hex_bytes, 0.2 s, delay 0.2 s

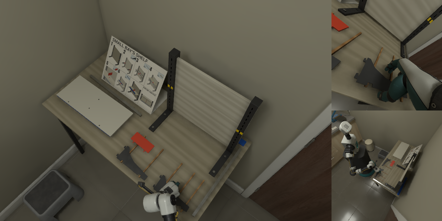R 35 1373 351, 4 100 4, 70 -5 71, 65, tips 15 7 124, 24 87 125, 6 87 125, -10 40 66, -21 39 60. Base. Camera 1410, 1 86 52, 100 -2 0

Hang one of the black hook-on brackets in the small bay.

7FB7FD80680080080051C800800800800800800800800800800800800800800800800800800
